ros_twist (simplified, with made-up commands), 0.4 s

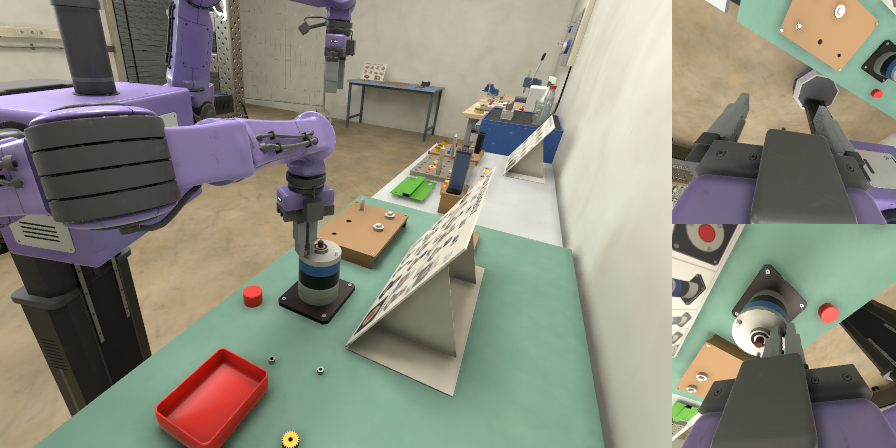R 425 3 134, 0 0 -100, -81 -58 0, 9. L 392 436 385, 0 0 -100, 0 -100 0, 94. Base. Camera 562 -557 488, -12 88 -46, 98 17 7

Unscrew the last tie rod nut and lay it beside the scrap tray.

right_twist: {linear: {x: -0.002, y: 0.000, z: 0.000}, angular: {x: 0.00, y: 0.00, z: 0.02}}
right_gripper: {position: 0.024}
left_twist: {linear: {x: 0.000, y: 0.000, z: 0.000}, angular: {x: 0.00, y: 0.00, z: 0.00}}
left_gripper: {position: 0.094}
cmd_vel: {linear: {x: 0.000, y: 0.000}, angular: {z: 0.000}}
